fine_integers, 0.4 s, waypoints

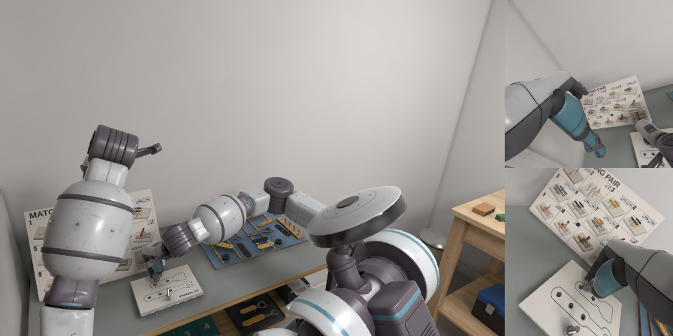R 714 263 63, 10 0 -99, 99 -1 10, 0, tips 22 49 153, 24 69 155, 9 56 78. L 659 397 449, 24 -8 -97, -97 -4 -24, 119, tips 22 14 152, 30 -130 154, 6 -130 154. Base. Camera -164 690 884, 64 -65 -40, -70 -71 3
71426,26287,6314,21750,21602,1061,0,2156,4874,15285,2450,6866,15502,860,5576,7839,65923,39702,44924,-21564,20998,-3518,11900,2150,1368,15189,2991,-12964,15358,582,-13014,15448,0,0,0

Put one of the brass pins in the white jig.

71379,26284,5785,21745,21603,1067,0,2495,6284,14786,2686,5469,15007,860,5575,7825,65922,39702,44923,-21565,20998,-3517,11900,2150,1368,15189,2991,-12964,15358,582,-13014,15448,-12,-13,1
